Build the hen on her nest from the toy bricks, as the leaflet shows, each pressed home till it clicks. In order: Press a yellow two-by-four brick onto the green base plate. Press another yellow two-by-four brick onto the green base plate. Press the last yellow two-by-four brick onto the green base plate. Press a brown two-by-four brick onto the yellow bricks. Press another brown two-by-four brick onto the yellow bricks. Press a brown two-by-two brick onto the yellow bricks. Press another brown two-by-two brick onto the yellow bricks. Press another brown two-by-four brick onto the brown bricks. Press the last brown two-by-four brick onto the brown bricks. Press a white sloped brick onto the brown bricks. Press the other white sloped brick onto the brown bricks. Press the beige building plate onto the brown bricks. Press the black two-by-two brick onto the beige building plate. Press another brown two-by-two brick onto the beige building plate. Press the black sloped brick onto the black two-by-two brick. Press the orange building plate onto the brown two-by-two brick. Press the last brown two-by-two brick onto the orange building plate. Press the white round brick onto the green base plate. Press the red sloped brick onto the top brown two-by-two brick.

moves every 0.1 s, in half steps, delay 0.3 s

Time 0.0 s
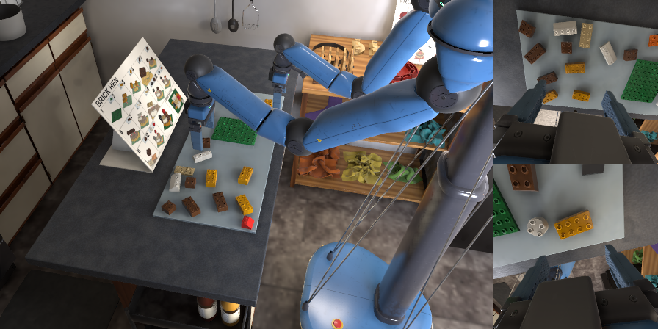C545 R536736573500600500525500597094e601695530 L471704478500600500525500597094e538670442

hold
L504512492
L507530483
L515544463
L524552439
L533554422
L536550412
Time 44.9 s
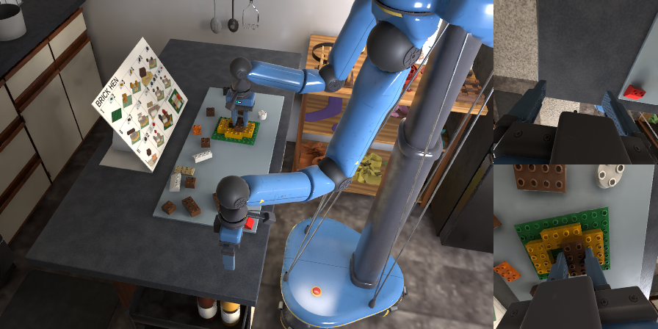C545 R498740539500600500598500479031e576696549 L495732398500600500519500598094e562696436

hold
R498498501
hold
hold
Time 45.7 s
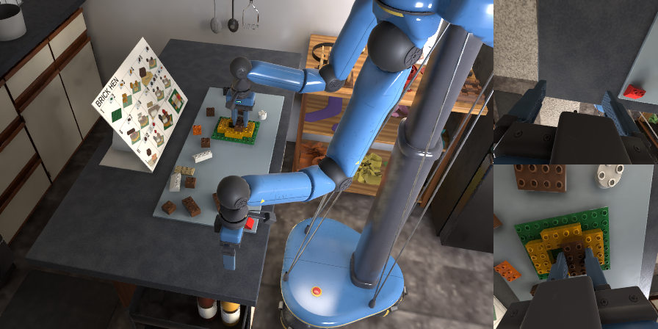C545 R498740539500600500598500479031e576696549 L495732398500600500519500598094e562696436

hold
hold
hold
hold
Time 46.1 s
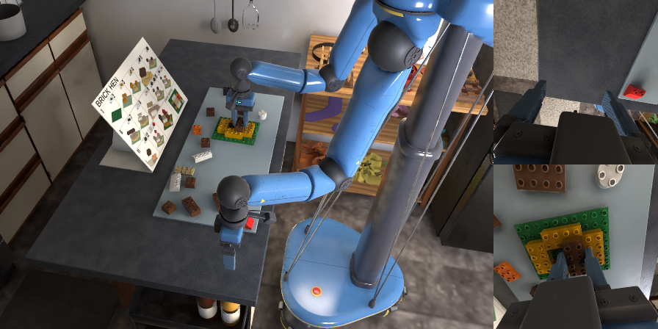C545 R498740539500600500598500479031e576696549 L495732398500600500519500598094e562696436

R500498500
R500480500
R502464506500502500537
R500462533500506500500
R500470562500512500500
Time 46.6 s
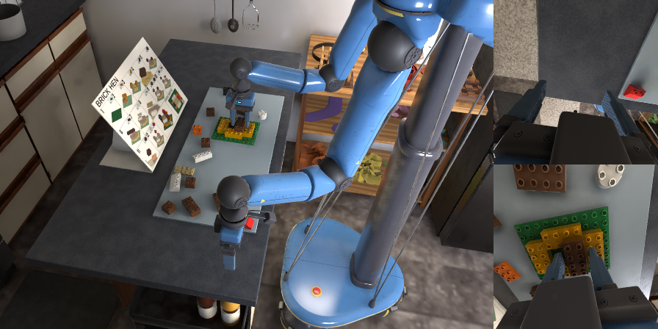C545 R498739539500600500598500479042e576695549 L495732398500600500519500598094e562696436

R499488583500518500500
R499504591500522500500
R500520587500520500500
R499530577500516500500
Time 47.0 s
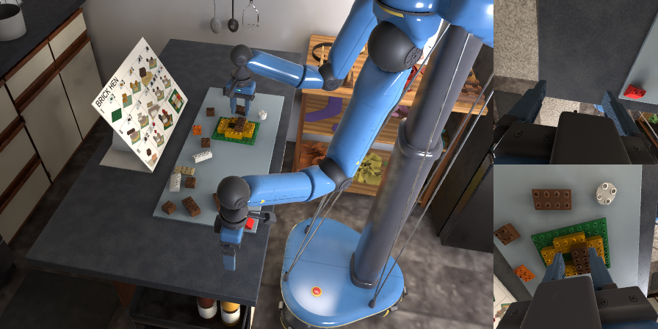C545 R498733551500600500596500471053e575695552 L495732398500600500519500598094e562696436

R500534556500512500500
R501528535502508501500
R500516516
R501506504
